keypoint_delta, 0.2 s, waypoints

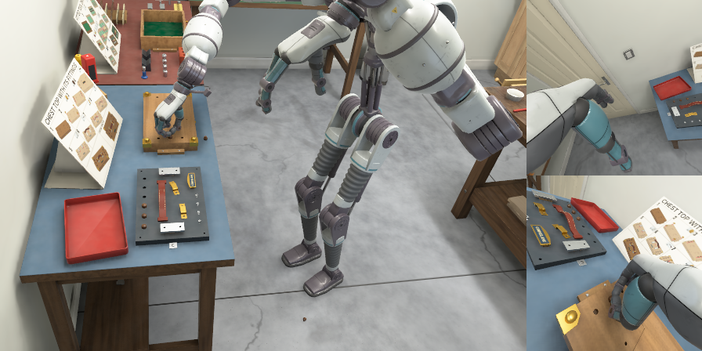R -249 1052 1459, 0 100 0, -75 0 -66, 0, tips 24 48 133, 28 65 136, 9 54 86. L 112 491 859, 0 100 0, 86 0 51, 119, tips 21 14 152, 30 -130 154, 6 -130 154. Base. Camera 1906, 6 64 77, 99 -10 0

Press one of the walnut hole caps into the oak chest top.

R500504500501499499501499499t500501499i500499499m500500500 L500499500 B500500500
